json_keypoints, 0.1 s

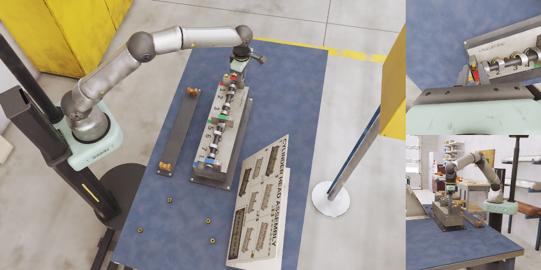R 656 -217 182, 0 -1 -100, -88 -47 0, 21. Base. Camera 64 -971 1347, 23 46 -86, 83 -55 -7
{"arm": {"points": [656.4, -216.2, 301.9, 674.4, -207.1, 181.8, 638.2, -226.6, 181.9]}, "base": [0.0, 0.0, 0.000]}

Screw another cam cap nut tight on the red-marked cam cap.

{"arm": {"points": [656.0, -216.4, 302.0, 663.3, -210.0, 181.9, 648.8, -224.0, 182.0]}}
